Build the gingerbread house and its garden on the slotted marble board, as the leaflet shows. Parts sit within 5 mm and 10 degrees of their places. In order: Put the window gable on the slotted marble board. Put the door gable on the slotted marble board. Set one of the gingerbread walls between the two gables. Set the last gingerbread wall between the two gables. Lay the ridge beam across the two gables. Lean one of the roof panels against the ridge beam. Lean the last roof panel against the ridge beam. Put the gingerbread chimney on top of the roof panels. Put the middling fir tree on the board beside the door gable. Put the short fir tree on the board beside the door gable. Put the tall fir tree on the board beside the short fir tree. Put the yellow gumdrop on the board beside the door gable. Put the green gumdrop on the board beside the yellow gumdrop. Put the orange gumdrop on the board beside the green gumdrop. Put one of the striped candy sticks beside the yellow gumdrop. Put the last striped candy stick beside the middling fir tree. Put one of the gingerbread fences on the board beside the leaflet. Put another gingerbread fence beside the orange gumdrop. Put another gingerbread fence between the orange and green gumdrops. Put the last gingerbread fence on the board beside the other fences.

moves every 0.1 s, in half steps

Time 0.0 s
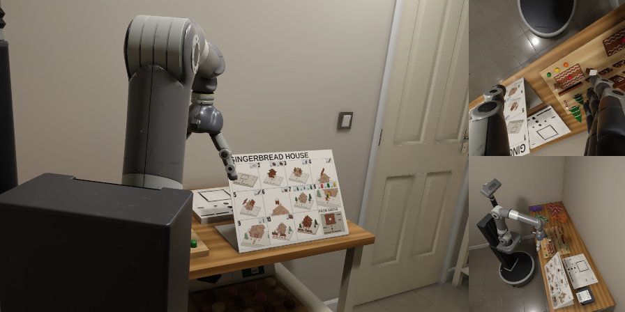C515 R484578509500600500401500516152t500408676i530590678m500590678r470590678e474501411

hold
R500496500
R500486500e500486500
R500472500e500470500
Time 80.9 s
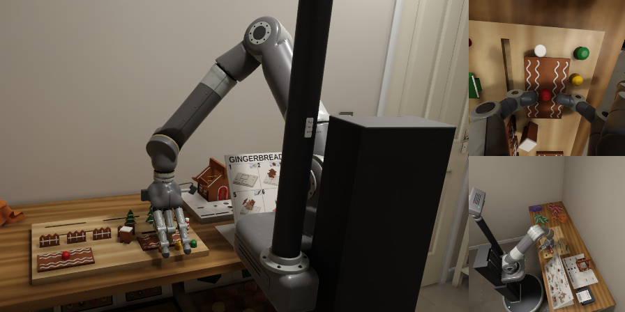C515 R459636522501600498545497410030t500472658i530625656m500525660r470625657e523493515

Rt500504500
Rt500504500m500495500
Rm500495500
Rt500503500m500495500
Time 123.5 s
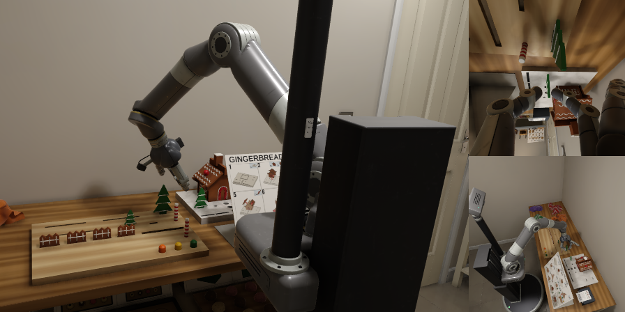C515 R466612575539586533450490586016t500479676i530618663m500519678r470624657e501497501

Ri500503497
R500500500
Rt500496502i500503497m500504502
Rt500480507i500503497m500521506
Rt500459507m500546506
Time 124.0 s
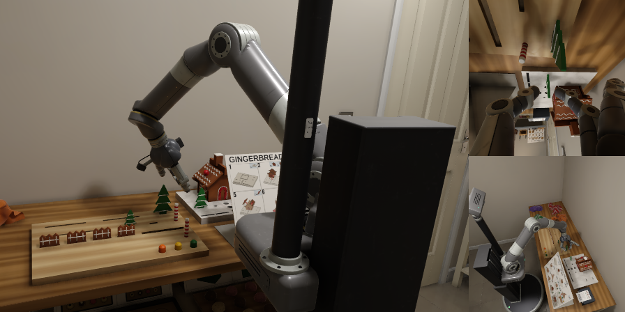C515 R465612575539586533450490586040t500468680i530614666m500532683r470624657e501497501

Rt500442501m500555500
Rt500446494m500550494
Rt500465493
Rt500482494
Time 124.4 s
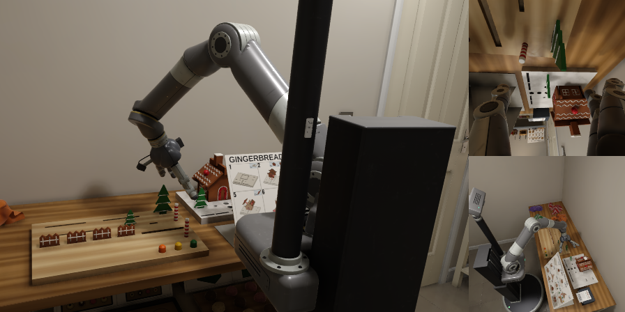C515 R465612575539586533450490586152t500412678i530614666m500588679r470624657e501497501

hold
hold
R498486499t500506499i500511491m500492499
R497474497t500511499m500488499
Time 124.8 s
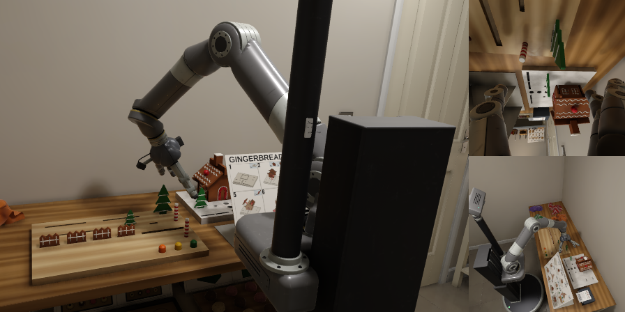C515 R465610575539586533450490586149t500413677i530618663m500584679r470624657e502496501

R486472487498500504500t500511499m500490499
R472478476496500509500t500509499i500504496m500489499
R451480462490502517500t500508500m500488500
R438484447483502523500t500507500m500488500
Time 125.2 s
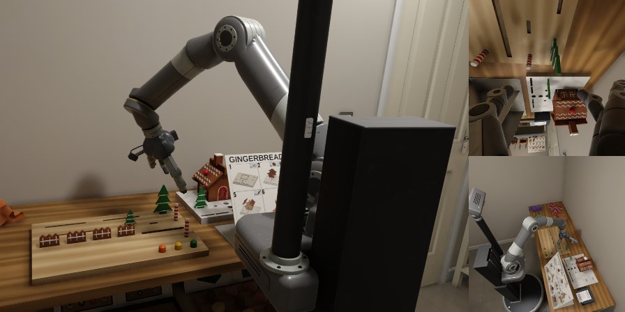C515 R457605568531591528451490587122t500424676i530621660m500569678r470624657e504493499

R429496439480502528500t500507500m500487500
R424514436479504530500t500507499m500487500
R422536435479502530500t500507499m500487500
R425552439481502531500t500508500m500487500
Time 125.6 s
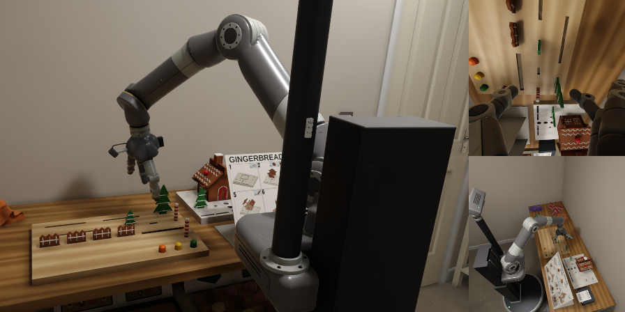C515 R439610554511599513455493589098t500433676i530621661m500554678r470624657e506493500

R437556446485502528500t500509500m500488495
R451554458487502523500t500510500m500488489
R468546474491502514500t500510500m500486484
R484536488t500510500m500488488
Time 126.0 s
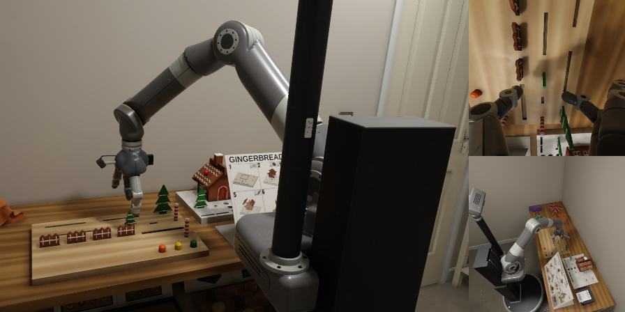C515 R429621546498600506457494590069t500443676i530620661m500535664r470624657e504496504

R494520493t500510500m500490493
R499506497t500512493m500491498
Rt500512488m500488499
Rt500512485m500495500
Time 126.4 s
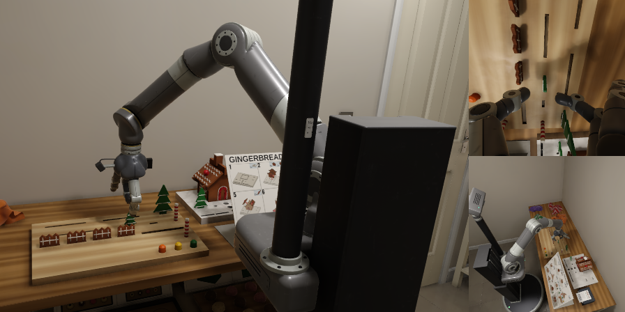C515 R429623545498600506457494590041t500458668i530620661m500523660r470624657e503498504

Rt500512488m500495500
Rt500509493m500497500
Rt500507497
Rt500505500
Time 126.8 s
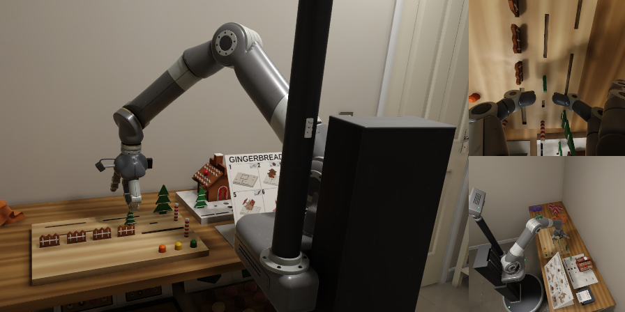C515 R429623545498600506457494590027t500470657i530620661m500519660r470624657e503498504

Rt500505501
Rt500506500
Rt500506500
R500506500t500505500
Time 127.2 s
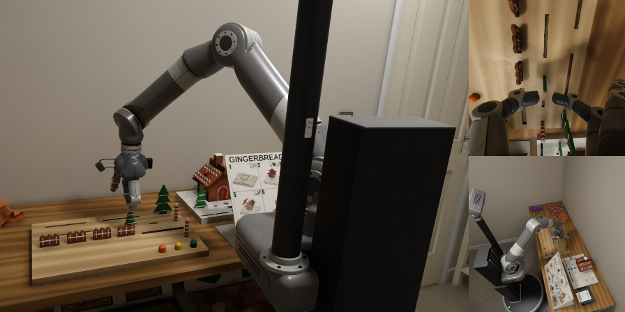C515 R429623545498600506457494590020t500476658i530620661m500519660r470624657e503498504

R500518500t500501499m500498499
R500530500t500502499i500501499m500495498r500496504
R500538500t500500499i500504496m500499500r500501500
R502536501t500502499i500503497m500498499r500498501
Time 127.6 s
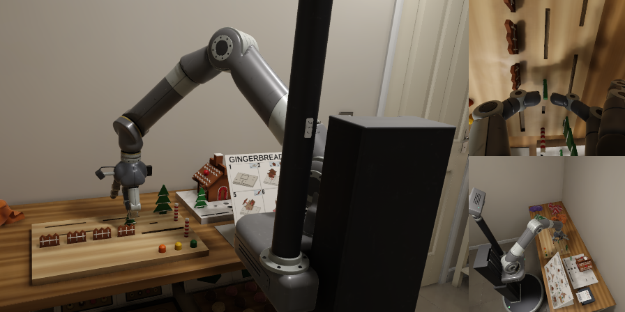C515 R429630545498600506457494590016t500477657i530619662m500516659r470624658e501500506

R502526501t500502500i500505496m500503501r500502498
R502514501t500501501r500503497
R500504500r500505496
Ri500504496r500505496
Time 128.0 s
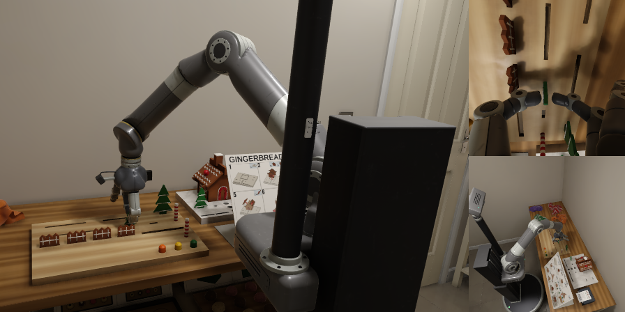C515 R429632545498600506457494590017t500478658i530622659m500519660r470624658e500502507

Rr500502498
Rt500506500i500502498m500496500
Ri500503497
Rm500495500
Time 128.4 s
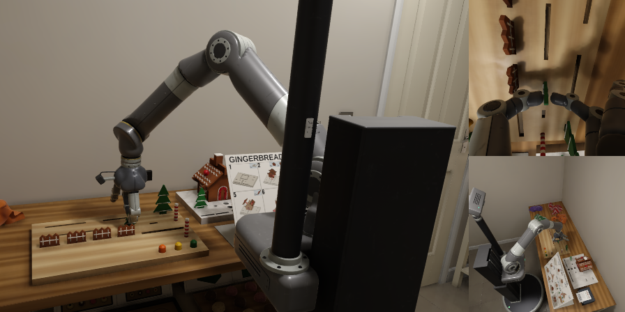C515 R429632545498600506457494590010t500483658i530621660m500516660r470622660e500502507

Rt500504500m500495500
Rt500503500m500495500
Rt500503500m500495500
Rt500500499i500503497m500499499
Rt500501498i500501499m500496497r500500499
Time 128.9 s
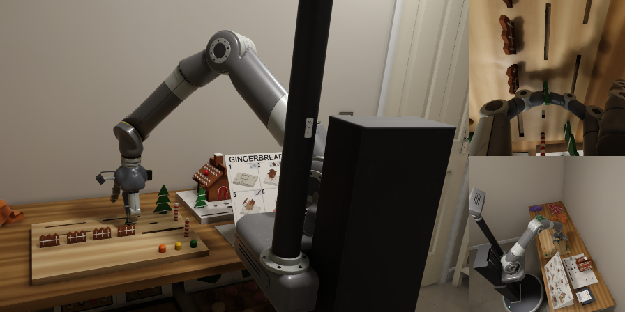C515 R429632545498600506457494590004t500485658i530621661m500512660r470622660e500502507

Rt500503497i500497503m500494496r500495504
Ri500494505r500493506
Rt500504498i500493506m500494497r500494505
Rt500504498i500493505r500495503
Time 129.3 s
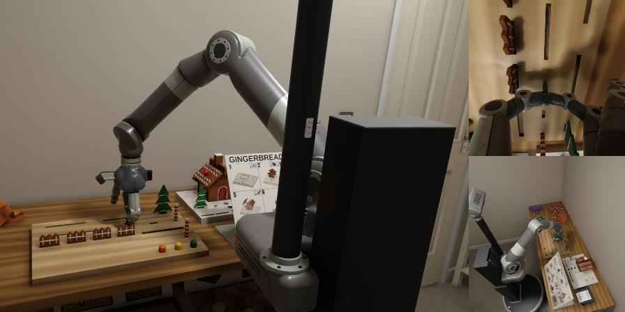C515 R429632545498600506457494590003t500485657i530615666m500511659r470614666e500502507

Ri500494504r500495503
Ri500494504m500494497
Ri500494504r500502499
R500492500
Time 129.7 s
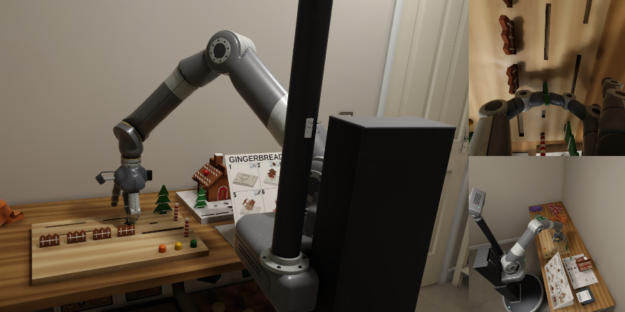C515 R429632545498600506457494590002t500485657i530607671m500511659r470604673e500502507

R500478500
R500466500
R502462501
R505462504500498500500
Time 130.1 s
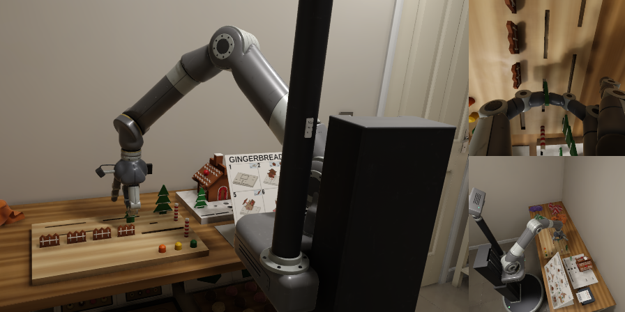C515 R429626545497600506457494590002t500485657i530605672m500511659r470608671e502499505

R511464510
R527464522
R545456541
R564448556
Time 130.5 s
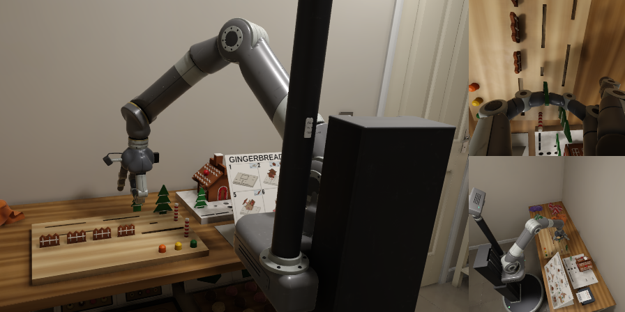C515 R433619549497600506456493590002t500485657i530605672m500511659r470608671e508494505

R578442569
R585440574
R586440575500500500500
R586440575e558480509
